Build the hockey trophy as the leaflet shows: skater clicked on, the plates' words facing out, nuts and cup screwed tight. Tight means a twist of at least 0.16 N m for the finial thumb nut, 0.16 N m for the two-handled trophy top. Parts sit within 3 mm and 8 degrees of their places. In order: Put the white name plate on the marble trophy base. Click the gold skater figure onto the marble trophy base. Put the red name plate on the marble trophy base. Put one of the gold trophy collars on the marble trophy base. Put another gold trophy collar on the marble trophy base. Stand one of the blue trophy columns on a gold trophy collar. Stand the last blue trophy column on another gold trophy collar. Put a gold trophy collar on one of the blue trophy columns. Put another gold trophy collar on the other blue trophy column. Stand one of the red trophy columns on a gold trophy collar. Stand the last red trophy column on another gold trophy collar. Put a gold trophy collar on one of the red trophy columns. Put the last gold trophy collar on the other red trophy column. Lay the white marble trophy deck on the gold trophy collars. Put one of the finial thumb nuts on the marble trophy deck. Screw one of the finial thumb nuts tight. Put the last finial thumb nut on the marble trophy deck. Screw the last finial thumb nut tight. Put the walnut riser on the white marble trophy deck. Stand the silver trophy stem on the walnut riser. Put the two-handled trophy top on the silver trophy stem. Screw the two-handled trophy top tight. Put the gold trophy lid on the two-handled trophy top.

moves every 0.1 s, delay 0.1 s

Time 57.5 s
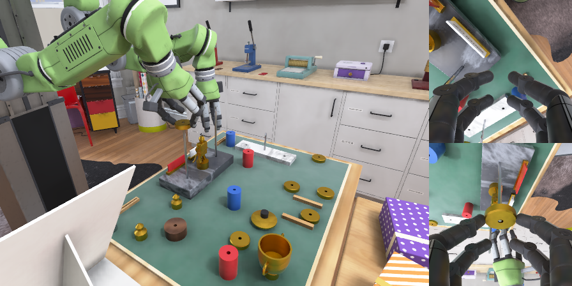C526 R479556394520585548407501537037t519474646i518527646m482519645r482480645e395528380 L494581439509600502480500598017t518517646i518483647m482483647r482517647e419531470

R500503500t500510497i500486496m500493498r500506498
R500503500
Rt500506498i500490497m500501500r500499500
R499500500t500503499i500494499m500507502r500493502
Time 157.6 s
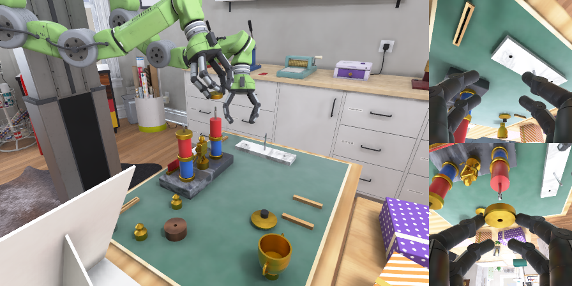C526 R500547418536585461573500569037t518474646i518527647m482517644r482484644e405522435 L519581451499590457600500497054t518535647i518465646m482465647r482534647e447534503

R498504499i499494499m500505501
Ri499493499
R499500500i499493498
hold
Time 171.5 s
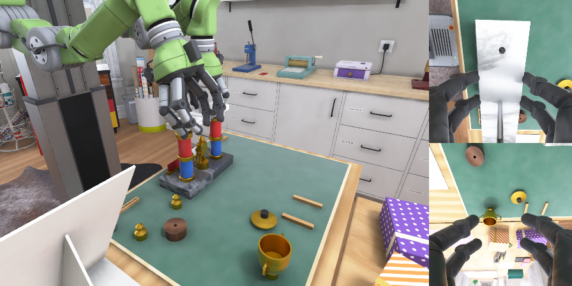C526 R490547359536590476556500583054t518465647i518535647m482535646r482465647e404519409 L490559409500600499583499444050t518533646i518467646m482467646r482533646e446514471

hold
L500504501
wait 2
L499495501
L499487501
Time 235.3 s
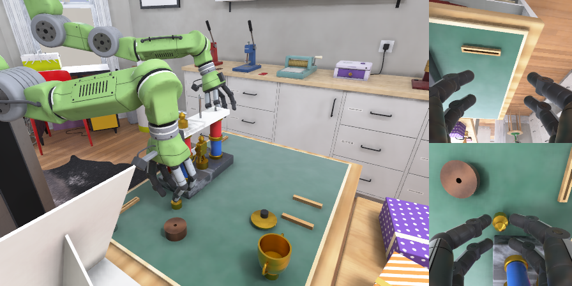C526 R472594371504600506415500552022t518482646i518519647m482518647r482482646e393538378 L506581471538590480547500588068t518542646i518458646m482458647r482542646e404521482

R499502500e501494500 Le502494500
R499507500
R499513500499500500500
R500516501498500501500
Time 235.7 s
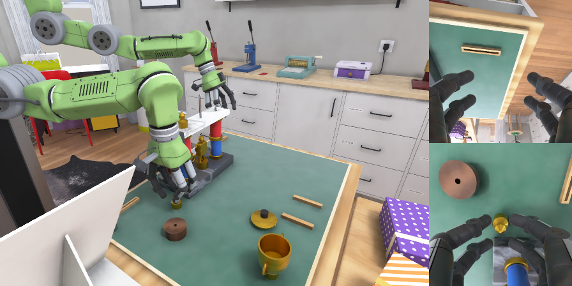C526 R472596371503600506415500552022t518482646i518519647m482518647r482482646e393536378 L506581471538590480547500588068t518542646i518458646m482458647r482542646e405519482

R501515502497500502500
R500513503497500502500
R500510503497500501500
R499506501498500501500
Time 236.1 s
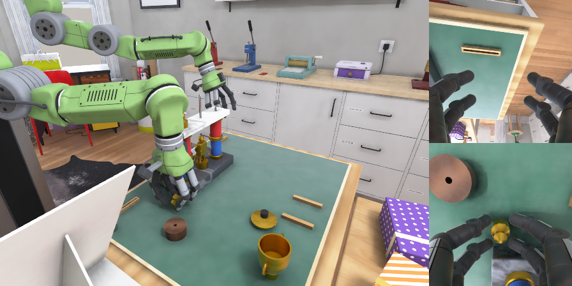C526 R473602372500600502414500552022t518482646i518519647m482518647r482482646e395537378 L506581471538590480547500588068t518542646i518458646m482458647r482542646e405520482

hold
hold
R500500500499500499500t500502500i500497500m500497500r500502500
Rt500504500i500495500m500495500r500504500
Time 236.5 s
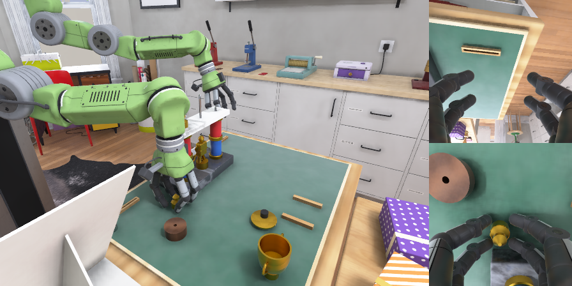C526 R472603372500600500415500552022t518482646i518519647m482518647r482482646e396537379 L506581471538590480547500588068t518542646i518458646m482458647r482542646e404520482

Rt500504500i500495500r500504500
Rt500504500i500495500m500495500r500505500
Rt500504500i500495500m500495500r500505500
Rt500504500i500495500m500495500r500505500
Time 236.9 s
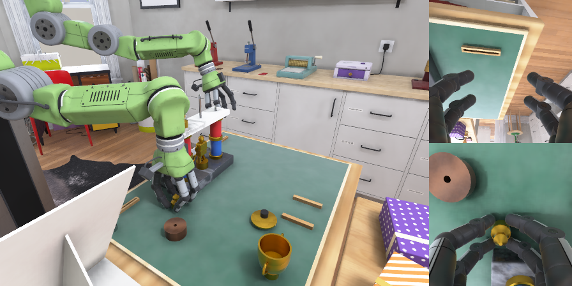C526 R473603372500600500414500552011t518487646i518513647m482513647r482486646e395537379 L506581471538590480547500588068t518542646i518458646m482458647r482542646e405520482

Rt500504500i500494500m500495500r500505500
Rt500504500i500494500m500495500r500505500
Rt500504500i500494500m500495500r500505500
R499500500t500505500i500500499r500501500
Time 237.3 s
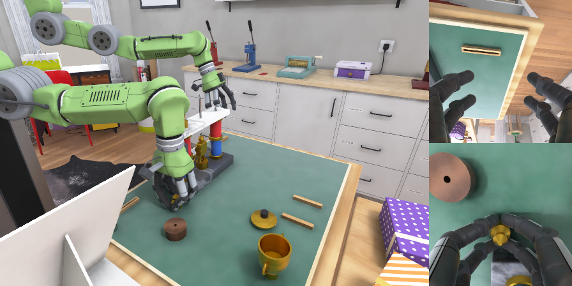C526 R473603372500600500414500552001t518491647i518508647m482508647r482491647e395537379 L506581471538590480547500588068t518542646i518458646m482458647r482542646e405520482

R498495497t500501499i500496498m500497498r500503498
R495490494t500504497i500491495m500492496r500508496
R492487491t500507496i500485494m500487494r500513494
R491486490t500508496i500485493m500487493r500514494
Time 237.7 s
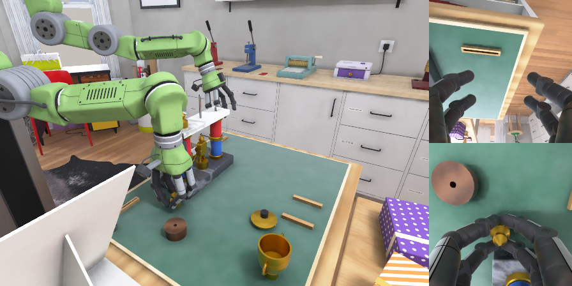C526 R472600370500600500415501552000t518493646i518506646m482506646r482492646e395537379 L506581471538590480547500588068t518542646i518458646m482458647r482542646e405520482

R494480494500498500500
R498473498500496500500m500488494
R500460500500493501500
R500448501500490501500
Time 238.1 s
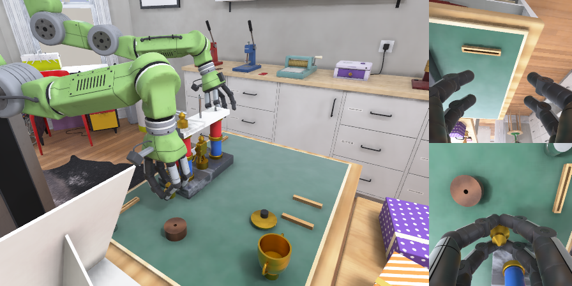C526 R470589368501600500412501548000t519493646i518505646m482505646r482493646e393535378 L506581471538590480547500588068t518542646i518458646m482458647r482542646e405520482

R500441501500488501500
R499439503500487501500
R502439510500485500500
R505443520500482501500
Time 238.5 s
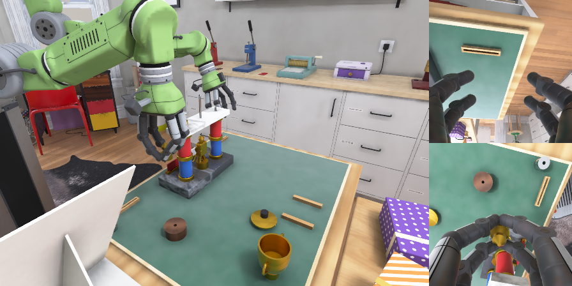C526 R470563369501600500405501531000t519493646i518505646m482505646r482493646e395526378 L506581471538590480547500588068t518542646i518458646m482458647r482542646e405520482

R509452534500479501500
R512462545500477501500
R515474553500477501500
R517483557500477500500
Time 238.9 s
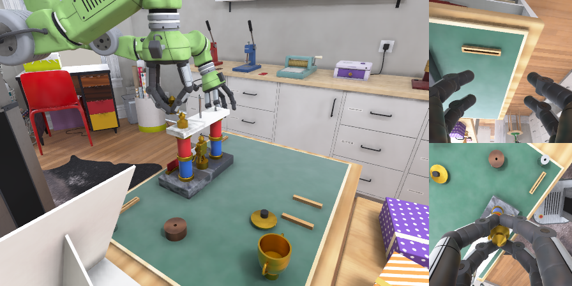C526 R474544384501600499400501500000t519493646i518505646m482505646r482493646e401511382 L506581471538590480547500588068t518542646i518458646m482458647r482542646e405520482

R522488557501477500500
R528489553501477500500
R535491546501478499500
R538493538501479499500
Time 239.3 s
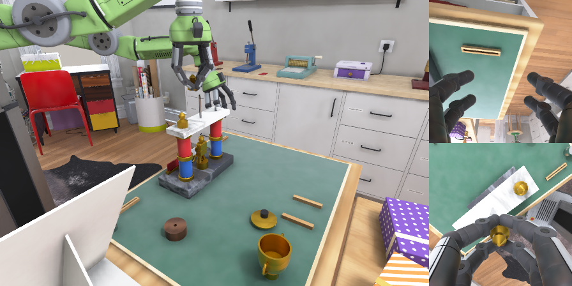C526 R485539409499600499406499465000t519493646i518505646m482505646r482493646e412504393 L506581471538590480547500588068t518542646i518458646m482458647r482542646e404520482

R532496527501481499500
R522500517501485498500
R510507508501489498500
R501511501501492498500
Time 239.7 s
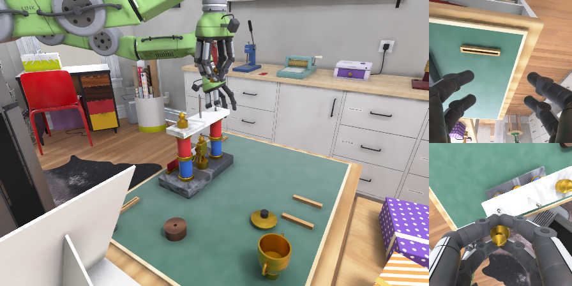C526 R497538420499600500418499442000t519493646i518505646m482505646r482493646e426500400 L506581471538590480547500588068t518542646i518458646m482458647r482542646e404520482

R498509498
hold
hold
hold
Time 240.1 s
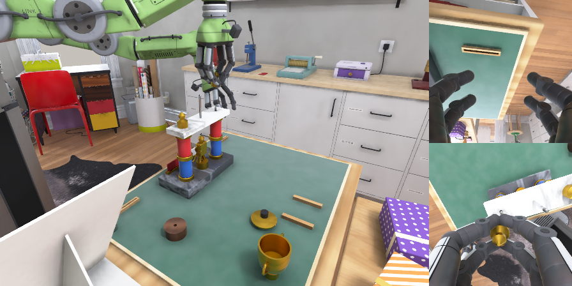C526 R497541420500600500421500438000t519493646i518505646m482505646r482493646e426503401 L506581471538590480547500588068t518542646i518458646m482458647r482542646e404520482

R498512499501500499500 Le503492500
R497523498501500498500
R497528497501500498500
R497527498501500498500
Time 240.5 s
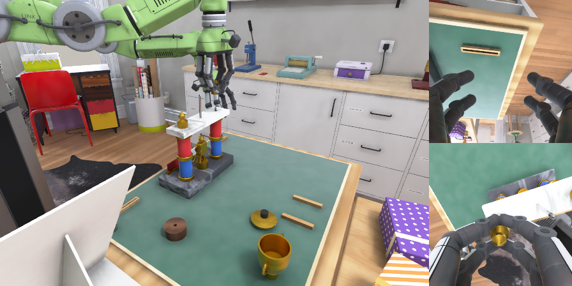C526 R497547420502600501421502438000t519493646i518505646m482505646r482493646e425507400 L506581471538590480547500588068t518542646i518458646m482458647r482542646e405518482

R498522499
R499515500
R499511500
R498509500
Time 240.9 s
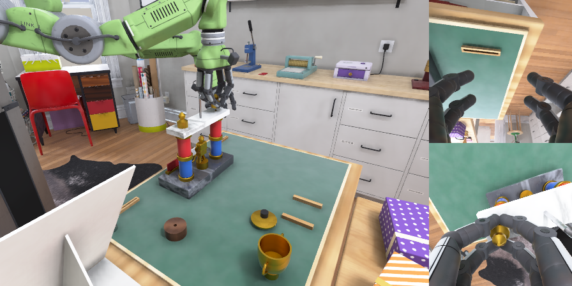C526 R497556420503600502421504438000t519493646i518505646m482505646r482493646e423513399 L506581471538590480547500588068t518542646i518458646m482458647r482542646e404518482

hold
hold
hold
R499502500500514501500
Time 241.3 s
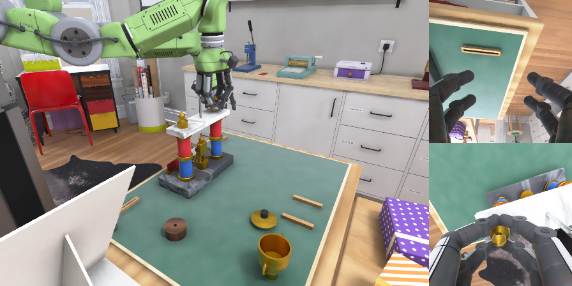C526 R497557420503600502421504438000t519493646i518505646m482505646r482493646e423515399 L506581471538590480547500588068t518542646i518458646m482458647r482542646e405518482

R499502500499529501500
R499502500499542501500
R499502499500551502500
R499502499500555502500
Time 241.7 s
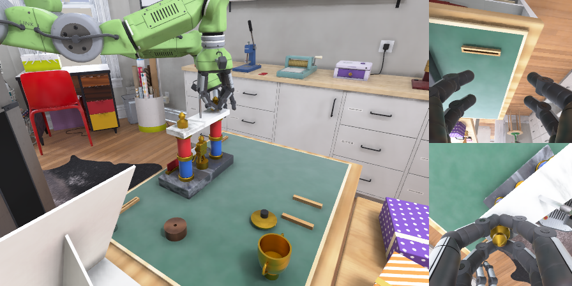C526 R497557420502600500402502482000t519493646i518505646m482505646r482494646e423513400 L506581471538590480547500588068t518542646i518458646m482458647r482542646e405518482

R499502499500556502500
R499502499500556501500
R499502499500556500500
R499502499500556500500
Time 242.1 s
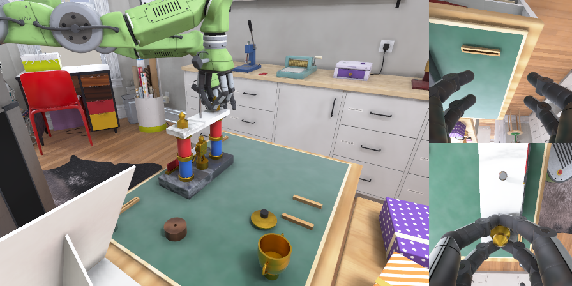C526 R497557420500600500420500561000t519493646i518505646m482506646r482494646e424508400 L506581471538590480547500588068t518542646i518458646m482458647r482542646e405518482

R499501498500556500500e502493499
R499501498501556500500
R499502499501556500500
R498501499500555500500
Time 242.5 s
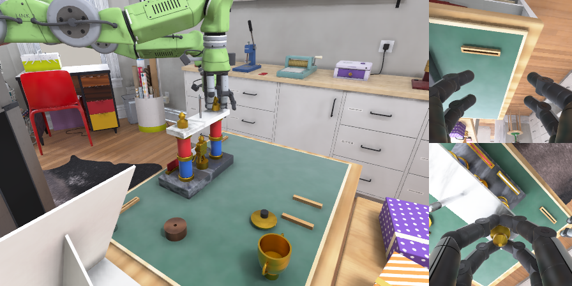C526 R497557420500600500493500600000t519493646i518505646m482506646r482494646e423505400 L506581471538590480547500588068t518542646i518458646m482458647r482542646e405518482

R498501499500556500500
R498502499500555500500
R498501499500555500500
R498501499501555500500e502493500
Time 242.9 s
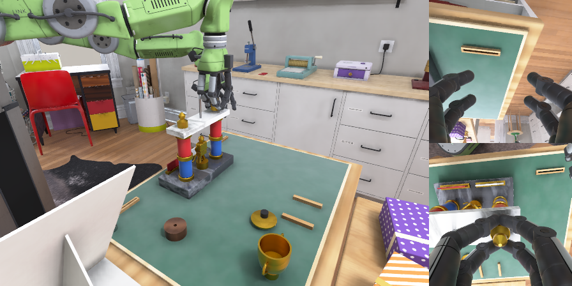C526 R497557420500600500569500572000t519493646i518505646m482506646r482494646e422501400 L506581471538590480547500588068t518542646i518458646m482458647r482542646e405518482

R498501499501556500500e501498500
R498501499500556500500e502499500
R498501499500555500500e502499500
R498501499500555500500e501500500
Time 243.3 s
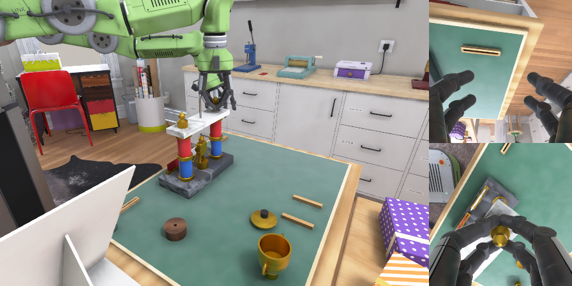C526 R497557420500600500600500496000t519493646i518505646m482506646r482494646e422499399 L506581471538590480547500588068t518542646i518458646m482458647r482542646e404518482

R498501499500555500500e501500500
R498501499500555500500e501500500
R498501499501555500500e502499500
R498501499501555500500e501499500
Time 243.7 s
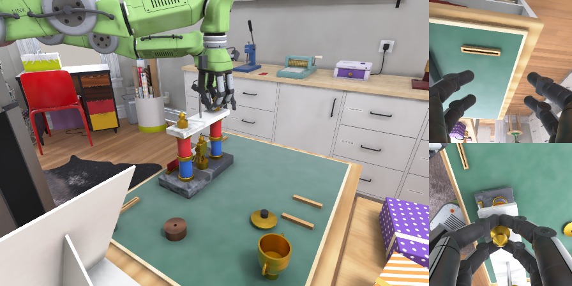C526 R497557420500600500564500424000t519493646i518505646m482506646r482494646e422500399 L506581471538590480547500588068t518542646i518458646m482458647r482542646e404518482

R498501499500556500500e501498501
R498501500500555500500
R499501500500551500500e502498501 Le503498500
R499501500500532500500
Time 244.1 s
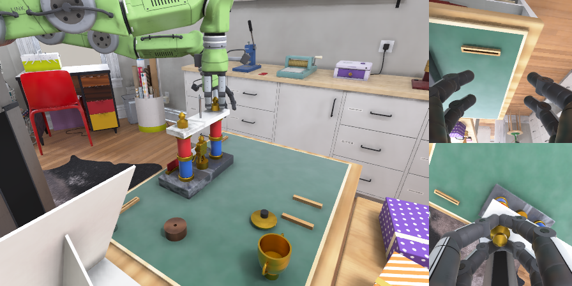C526 R497557420500600500487500401000t519493646i518504646m482506646r482494646e422498399 L506581471538590480547500588068t518542646i518458646m482458647r482542646e404518482

R499501500500511500500
hold
hold
R499501499500499500500t500506497i500490495m500489495r500509495
R499501499500495500500t500500499i500499498m500498498r500502498
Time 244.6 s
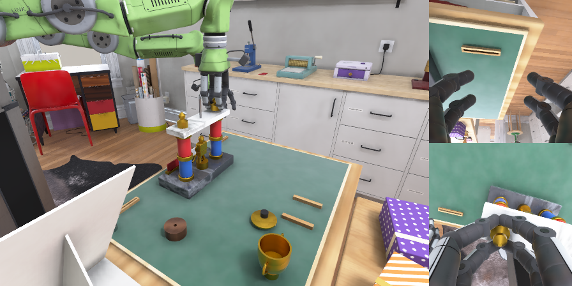C526 R497558420500600500469500405000t519493646i518504646m482506646r482494646e422499399 L506581471538590480547500588068t518542646i518458646m482458647r482542646e405518482

R499501500500482499500t500494500i500508500m500507500r500493500
R499501500500467499500t500492501i500511501m500510501r500490501
R499500499500454500500t500492501i500511501m500510501r500490501
R499500499500447500500t500496501i500509501m500507501r500493501
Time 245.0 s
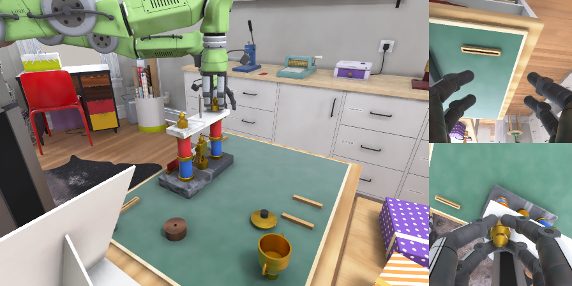C526 R497558420500600500495500400006t519488646i518510646m482510646r482489646e422500399 L506581471538590480547500588068t518542646i518458646m482458647r482542646e405518482

R498500499500444500500i500503500m500503500r500498500
R498501500500443500500m500501500
R498500500500443499500i500498500r500501500
R498500499500444500500m500499500
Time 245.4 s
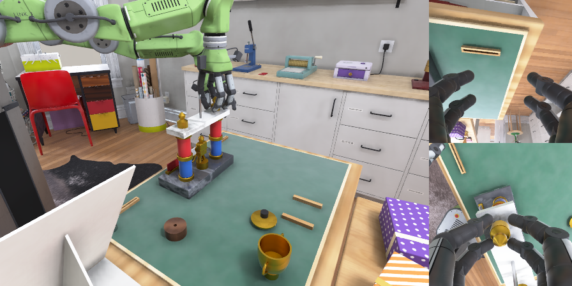C526 R497558420500600500571500430018t519484647i518517646m482517647r482483646e423503399 L506581471538590480547500588068t518542646i518458646m482458647r482542646e404518482

R499501499500444500500
R499501499500443500500
R499501499500443500500
R499500500500443500500
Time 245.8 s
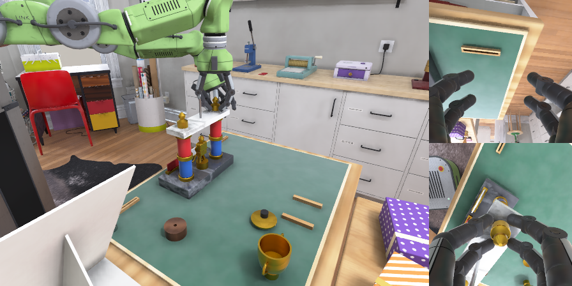C526 R497558420500600500600500508016t519484647i518516646m482516646r482484646e423506399 L506581471538590480547500588068t518542646i518458646m482458647r482542646e405518482

R498500500500443500500
R498500500500443500500
R499500500500443500500
R499500499500443500500
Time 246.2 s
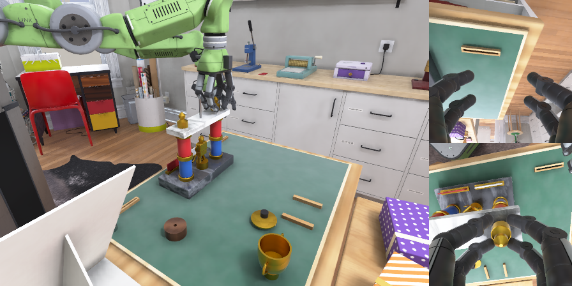C526 R497558420500600500559500581016t519484647i518516646m482516646r482484646e423509400 L506581471538590480547500588068t518542646i518458646m482458647r482542646e404518482

R498501499500443500500
R499501499500443500500
R499500500500444500500
R498500500500443500500
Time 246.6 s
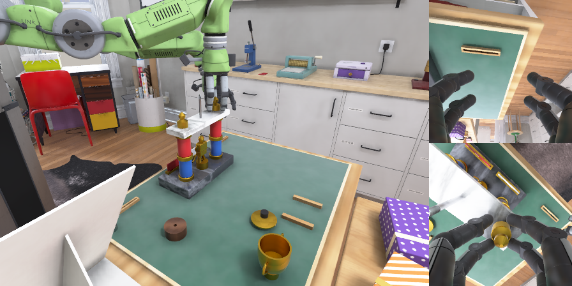C526 R497558420499600500476500597016t519484647i518516646m482516646r482484646e424511400 L506581471538590480547500588068t518542646i518458646m482458647r482542646e404518482

R498501500500443500500
R499500499500443500500
R499500499500443500500
R498501499500443499500
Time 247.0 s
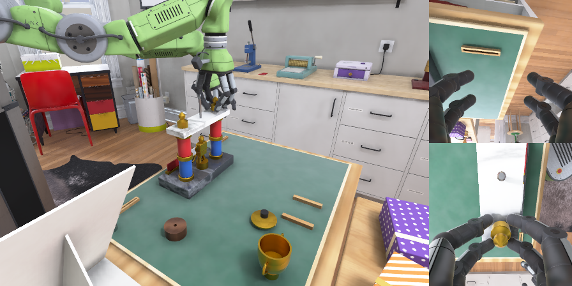C526 R497558420499600500411499545016t519484647i518516646m482516646r482484646e425513400 L506581471538590480547500588068t518542646i518458646m482458647r482542646e404518482

R498500500500443499500
R498500500500444500500
R499500499500443500500
R499501499500447500500
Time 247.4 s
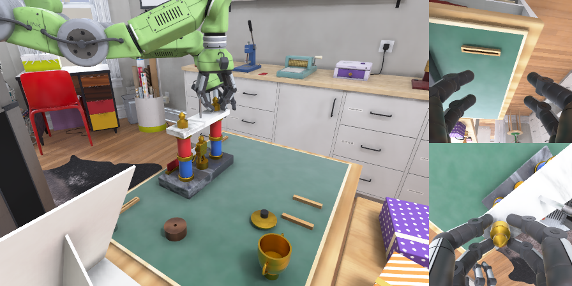C526 R497558420500600499408500461016t519484647i518516646m482516646r482484646e425515400 L506581471538590480547500588068t518542646i518458646m482458647r482542646e404518482

R499500499500467500500
hold
R498500500
hold
